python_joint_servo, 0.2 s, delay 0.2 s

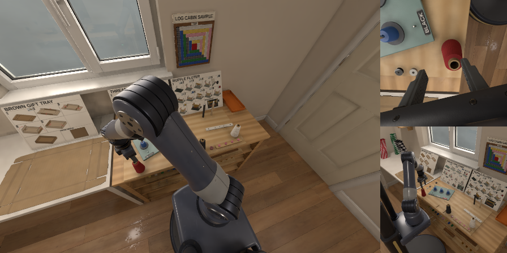R joints -45 41 87 0 51 116, 395 328 909, 1 0 -100, -95 -32 -2, 56. Torso joints 513. Base. Camera 13 131 1533, 60 -19 -78, -31 -95 0
arm.servo_j([-0.777, 0.717, 1.513, -0.008, 0.897, 2.024])
arm.gripper.move(0.056)
torso.move(0.513)
base.move(0.000, 0.000, 0.000)

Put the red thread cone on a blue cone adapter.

arm.servo_j([-0.818, 0.721, 1.562, -0.009, 0.846, 2.040])
